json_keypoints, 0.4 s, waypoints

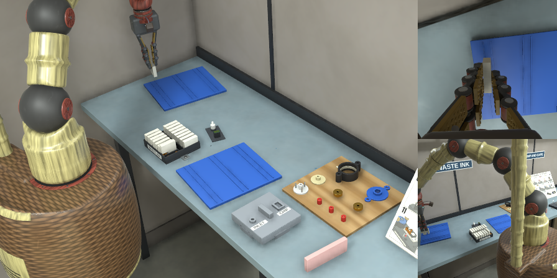R 648 332 116, 1 0 -100, 90 -44 1, 11. Base. Camera -620 -1279 1171, 56 60 -57, 68 -72 -9
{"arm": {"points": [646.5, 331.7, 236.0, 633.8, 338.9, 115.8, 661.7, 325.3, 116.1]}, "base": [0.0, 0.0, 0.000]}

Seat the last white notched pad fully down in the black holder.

{"arm": {"points": [557.1, 208.7, 254.9, 549.7, 219.5, 134.9, 566.1, 197.9, 135.0]}, "base": [-0.1, 0.1, 0.000]}
